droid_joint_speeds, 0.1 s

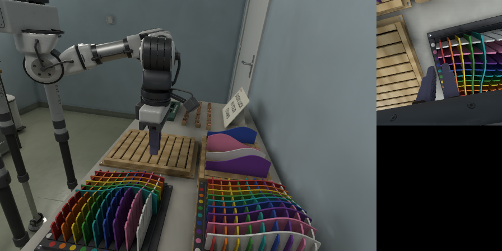R joints -30 105 86 108 75 89 -80, 661 -204 119, 0 0 -100, 1 -100 0, 12. Torso joints 566. Base. Camera 768 -636 397, -6 90 -43, 99 11 10

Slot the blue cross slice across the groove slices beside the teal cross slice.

[-0.34, -0.06, 0.03, -0.27, 0.07, 0.06, 0.61, 0.89, 0.000, 0.000, 0.000, 0.00]
